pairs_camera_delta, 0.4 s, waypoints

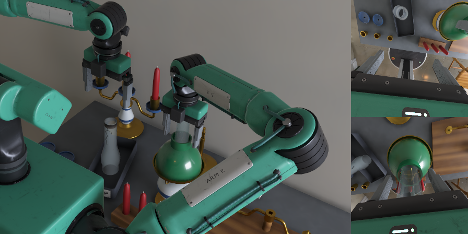R 15 51 1320, -9 79 61, 85 38 -36, 79. L -175 -58 1261, -9 79 61, 85 38 -37, 110. Camera 1105, 8 -79 -61

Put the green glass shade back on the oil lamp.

R: position x=+4 y=-38 z=-29 | L: position x=+0 y=+0 z=+0
